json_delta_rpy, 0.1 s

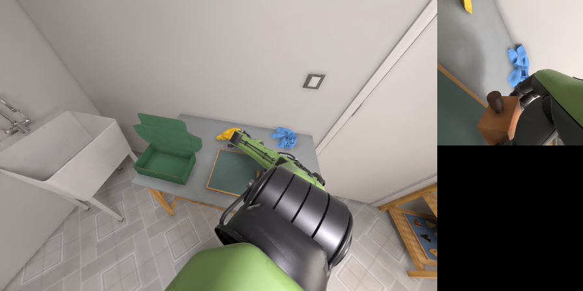R 269 -618 93, -61 -10 -79, 16 -99 0, 49, tips 15 15 124, 24 78 125, 7 78 125, -10 43 55. Base. Head -49 49. Camera 102 -60 777, 44 -50 -75, -75 -66 0

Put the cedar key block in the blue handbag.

{"arm": {"position": {"x": 2.2, "y": 0.3, "z": 0.2}, "rotation": {"roll": -0.8, "pitch": -1.3, "yaw": 1.3}, "grip": 0.36}}
